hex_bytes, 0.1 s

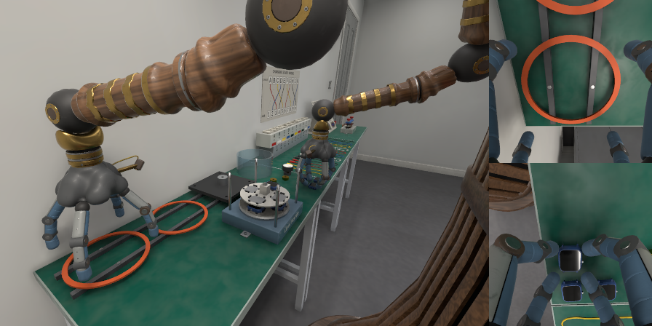R 289 376 824, 0 100 0, -17 0 99, 53, tips 0 -36 178, 36 0 179, 0 36 178, -36 0 178. L -319 336 421, 0 100 0, 98 0 21, 190, tips 0 104 179, 105 0 179, 0 -105 179, -104 0 179. Camera 1205, 0 34 94, 100 -1 0

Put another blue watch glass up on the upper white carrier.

805806824800800800BDE8008128017EB8018018007E980181280080180080080080080080007D800800800800800800800800800800800800
